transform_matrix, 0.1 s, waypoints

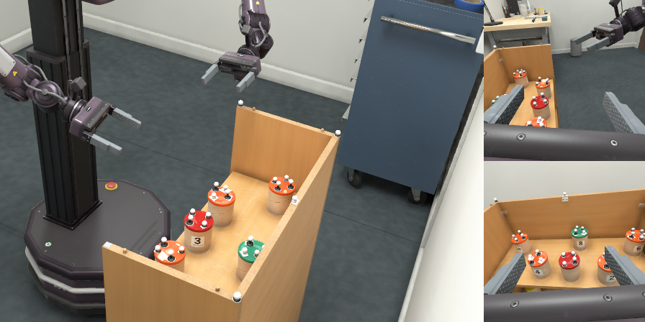R 332 -310 299, 94 16 -31, 15 -99 -5, 104. L 435 7 333, -10 -97 -20, -98 13 -14, 104. Camera 1012 -1322 1109, -28 76 -58, 91 41 9
right matrix: 0.310 0.155 0.938 0.332 0.001 -0.987 0.162 -0.310 0.951 -0.049 -0.306 0.299; gripper: 0.104
left matrix: -0.163 -0.982 -0.096 0.435 -0.187 0.126 -0.974 0.007 0.969 -0.141 -0.204 0.333; gripper: 0.104

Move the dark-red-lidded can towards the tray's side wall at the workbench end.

right matrix: 0.378 0.091 0.921 0.346 -0.023 -0.994 0.107 -0.305 0.926 -0.062 -0.374 0.296
left matrix: -0.127 -0.992 -0.024 0.439 -0.248 0.055 -0.967 -0.002 0.961 -0.117 -0.253 0.333; gripper: 0.105
